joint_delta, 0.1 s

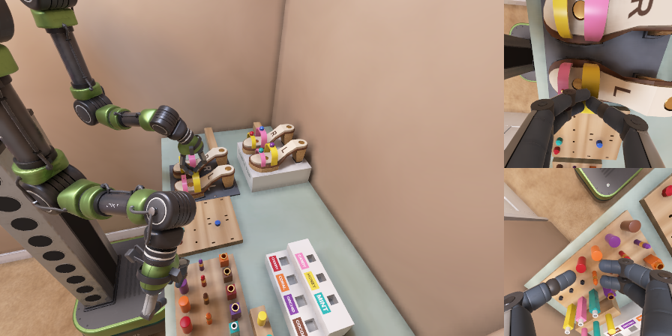R joints 37 -7 115 -41 -103 -103, 302 -473 948, 0 1 -100, 58 81 0, 28, tips 0 -24 129, 12 22 130, -12 22 131. L joints -41 -5 109 -25 -73 -139, 408 -10 922, 0 -1 -100, 100 -2 0, 0, tips 0 5 142, 12 -5 143, -12 -12 147. Torso joints 735. Base. Camera 389 -747 1539, 25 72 -64, 96 -29 5

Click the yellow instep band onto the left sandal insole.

Rt500500500i500500500m500500500 L502500492499508502500t500495498i500502499m500511495 B500500500
